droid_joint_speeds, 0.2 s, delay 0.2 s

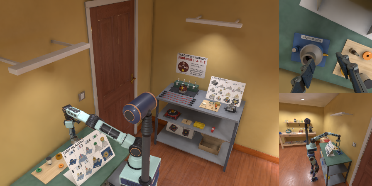R joints -6 65 -43 47 37 80 132, 684 -113 1011, -3 -2 -100, -41 91 0, 58. Torso joints 429. Base. Camera -415 1130 2307, 32 -82 -48, -93 -37 1

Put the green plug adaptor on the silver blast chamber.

[-0.23, -0.13, 0.07, 0.28, -0.20, -0.14, -0.59, 0.58, 0.000, 0.000, 0.000, 0.00]
